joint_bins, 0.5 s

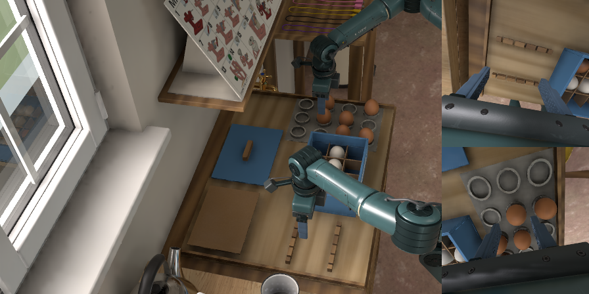R joints 106 54 -117 92 -81 77 -134, 493 -322 95, 0 -1 -100, -19 -98 1, 53. L joints 106 27 -110 79 -74 80 -143, 539 144 140, 0 0 -100, -19 -98 0, 86. Torso joints 397. Base. Camera 513 1111 1428, 15 -68 -72, -99 -10 -11

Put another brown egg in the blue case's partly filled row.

122 130 126 130 122 120 130 123 128 128 128 128 128 128 128 200 128 128 128 128
